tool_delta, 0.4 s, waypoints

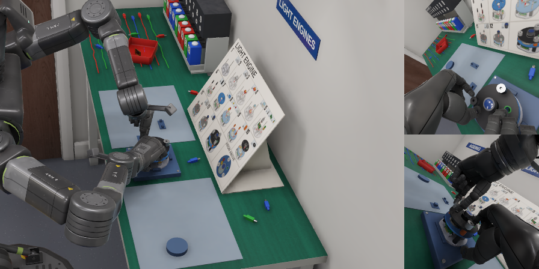R -55 1185 1428, 25 84 48, 38 -54 75, 29, tips 15 17 124, 15 77 125, 7 44 75, -10 40 66, -21 39 60. L -80 1163 1507, 0 100 1, -15 1 -99, 12, tips 15 -28 125, 15 -66 125, 7 -44 69, -10 -40 63, -21 -39 56. Base. Camera 1246, 5 60 79, 100 -8 0

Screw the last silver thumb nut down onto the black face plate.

R500498503501500500497t500500500i500494500m499500500r500500500l500500500 L500499499500500464501t500500500i500500500m500500503r500500503l500500504 B500500500
